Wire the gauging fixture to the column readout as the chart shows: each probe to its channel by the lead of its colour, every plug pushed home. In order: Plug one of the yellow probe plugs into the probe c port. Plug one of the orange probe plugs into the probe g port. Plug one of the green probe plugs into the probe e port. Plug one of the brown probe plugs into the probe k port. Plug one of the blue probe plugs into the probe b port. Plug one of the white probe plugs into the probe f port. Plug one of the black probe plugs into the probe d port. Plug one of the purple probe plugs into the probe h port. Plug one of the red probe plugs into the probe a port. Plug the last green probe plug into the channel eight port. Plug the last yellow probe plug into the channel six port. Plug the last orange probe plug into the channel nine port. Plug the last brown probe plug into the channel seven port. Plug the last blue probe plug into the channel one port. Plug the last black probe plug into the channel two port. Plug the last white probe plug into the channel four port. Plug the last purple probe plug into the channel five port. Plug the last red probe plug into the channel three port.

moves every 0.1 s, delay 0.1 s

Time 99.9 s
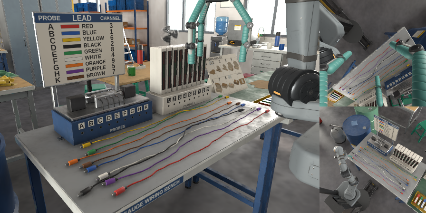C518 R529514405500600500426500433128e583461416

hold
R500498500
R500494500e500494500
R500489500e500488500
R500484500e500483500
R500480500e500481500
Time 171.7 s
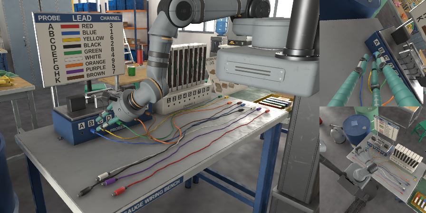C518 R444585472430559540449419529027e510485449

R514496480500477500500
R514498480500476500500
R514500480500476499500
R514501480499476499500
R514502479499476500500
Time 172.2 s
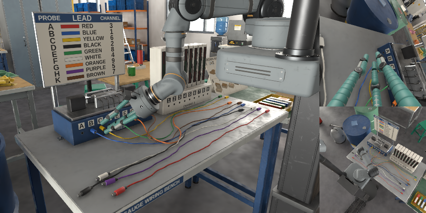C518 R452583462420559507441419504027e518480457

R515503479500476500500
R515505478500476500500
R515506477499476500500
R515508477499476500500
R514511476500476500500
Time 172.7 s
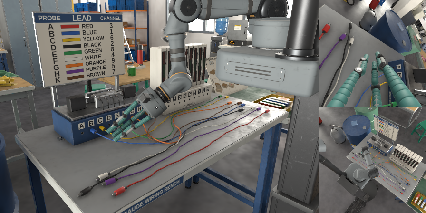C518 R460585449424559471445419479027e518482469

R512513476500477500500
R510516475500480500500
R505518477499486500500
R500520479500491500500
R497518485
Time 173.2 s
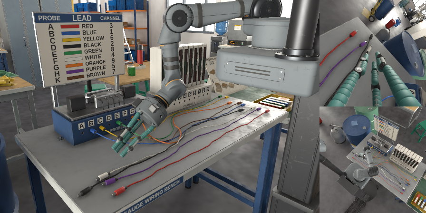C518 R465593436438558447456419462027e513489475

R495513491
R497506496
hold
hold
R495502495500499499500
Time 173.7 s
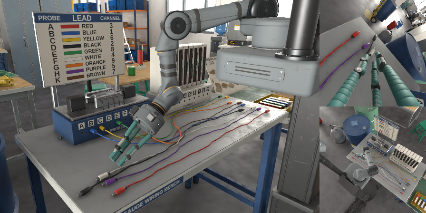C518 R464598432439559447457419461027e511495472

R489504490
R486507488500498500500
R487510488499497500500
R489511491
R493511494500499500500
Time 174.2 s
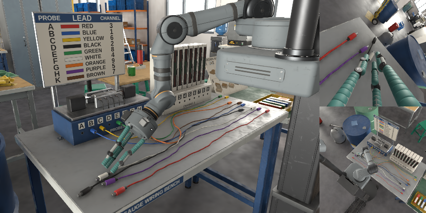C518 R458602427442558443457419460027e508498470

R496509496
R498507498
R500505500
R500504501501500499473
R499504502
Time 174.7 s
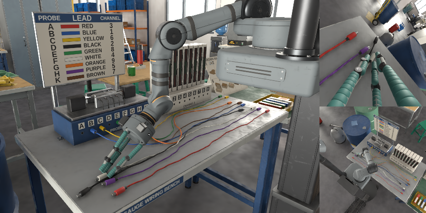C518 R457605425442558443458419460026e507503469

hold
R501503502
hold
hold
R501502502
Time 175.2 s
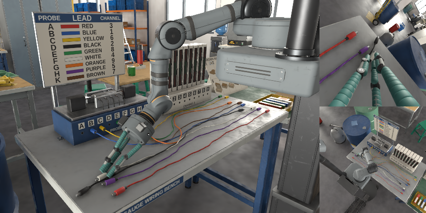C518 R456605426442558443458419459018e507503469

R501495501
R501487501
R500479499
R500477500
R500485499
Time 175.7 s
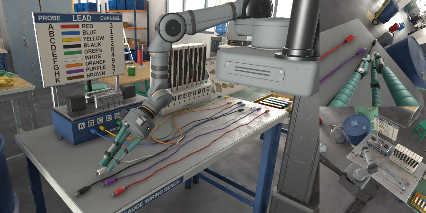C518 R456598426443559444457420459018e507497468

hold
hold
hold
hold
hold
R496494508500503500500
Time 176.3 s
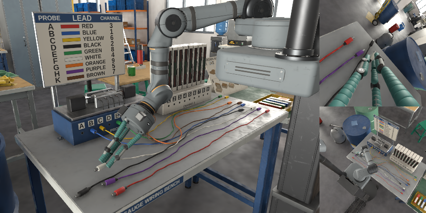C518 R456596426443559443457419459018e507493468

R492489516500507500500
R493487524500512500500
R496487530500517501500
R500488534500521501500
R504491537500523500500
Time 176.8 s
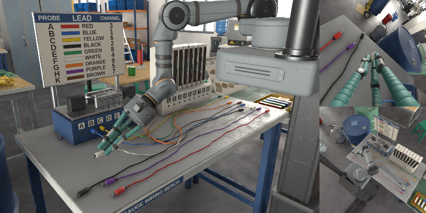C518 R454590438432559457450419469018e510488470

R507494538500524500500
R509497538500524501500
R511499538500524501500
R512500537500524500500
R514501537500524500500
